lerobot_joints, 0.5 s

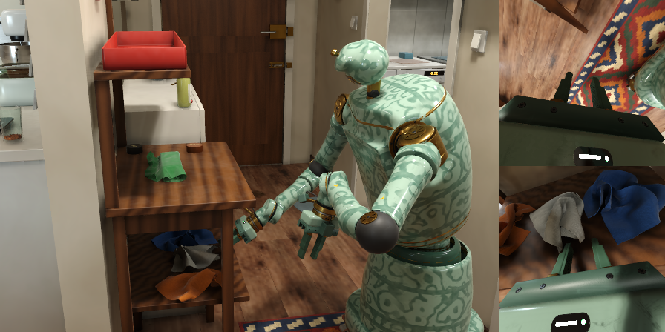R joints 31 34 -42 95 -13 -46 82, 623 -240 479, 85 1 -53, 0 -100 -1, 36. L joints 85 46 -90 143 80 -117 59, 437 158 630, 31 0 -95, -91 -27 -30, 35. Torso joints 70. Base. Camera 848 1419 1324, -18 -93 -31, -98 19 0
{"right_j1.pos": 30.9, "right_j2.pos": 33.8, "right_j3.pos": -41.7, "right_j4.pos": 94.9, "right_j5.pos": -13.1, "right_j6.pos": -45.7, "right_j7.pos": 82.1, "right_grip.pos": 32, "left_j1.pos": 84.8, "left_j2.pos": 46.4, "left_j3.pos": -90.3, "left_j4.pos": 143.1, "left_j5.pos": 80.2, "left_j6.pos": -116.5, "left_j7.pos": 59.1, "left_grip.pos": 32, "t1.pos": 69.7, "forward.pos": 0.0, "left.pos": 0.0, "turn_left.pos": 0.0}

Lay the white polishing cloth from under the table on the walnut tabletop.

{"right_j1.pos": 32.9, "right_j2.pos": 32.4, "right_j3.pos": -42.1, "right_j4.pos": 91.4, "right_j5.pos": -13.5, "right_j6.pos": -43.9, "right_j7.pos": 81.6, "right_grip.pos": 33, "left_j1.pos": 84.8, "left_j2.pos": 46.5, "left_j3.pos": -90.3, "left_j4.pos": 143.1, "left_j5.pos": 80.2, "left_j6.pos": -116.5, "left_j7.pos": 59.1, "left_grip.pos": 32, "t1.pos": 69.7, "forward.pos": 0.0, "left.pos": -0.1, "turn_left.pos": 0.0}
